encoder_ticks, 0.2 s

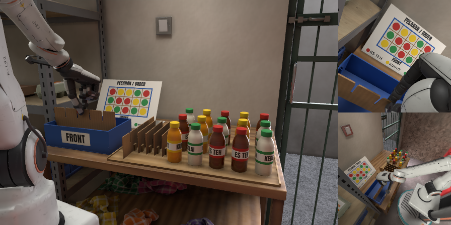R joints -37 -13 126 -48 43 47, 487 243 150, 6 1 -100, 100 6 7, 0, tips 21 56 176, 23 75 178, 9 64 89, -14 60 80, -31 59 72. Torso joints 385. Camera -200 -496 379, 86 45 -25, 46 -89 0
1625,1899,3487,1503,2535,2581,0,21,56,176,23,75,178,9,64,89,-14,60,80,-31,59,72,385

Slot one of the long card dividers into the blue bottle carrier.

1625,1905,3499,1491,2518,2605,0,23,73,171,26,57,172,9,64,89,-15,60,80,-30,59,73,385
